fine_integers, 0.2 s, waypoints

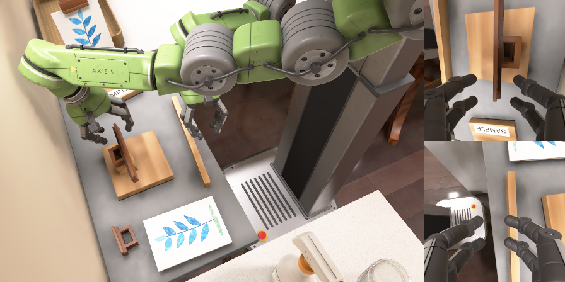R 312 -25 82, 4 37 -93, 99 -10 0, 29, tips 18 -23 147, 18 22 146, -18 22 146, -18 -22 146. L 529 -100 120, -28 0 -96, 96 -3 -28, 52, tips 19 34 147, 18 -33 147, -18 -33 147, -18 33 147. Base. Camera 529 468 815, -24 -51 -83, -90 43 0
31167,-2484,8187,-21194,-19144,-4157,2933,1842,-2295,14658,1842,2238,14635,-1842,2238,14635,-1842,-2236,14636,52896,-9986,12035,-21045,-20363,3017,5164,1853,3419,14684,1842,-3345,14681,-1842,-3313,14674,-1842,3279,14659,0,0,0

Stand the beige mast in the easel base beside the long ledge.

31107,-2465,8152,-21322,-19015,-4296,2933,1842,-2301,14613,1842,2273,14644,-1842,2273,14644,-1842,-2271,14645,51565,-8681,13775,-20541,-19026,2186,8471,1853,5219,14684,1842,-5345,14681,-1842,-5313,14674,-1842,5179,14659,44,47,-2
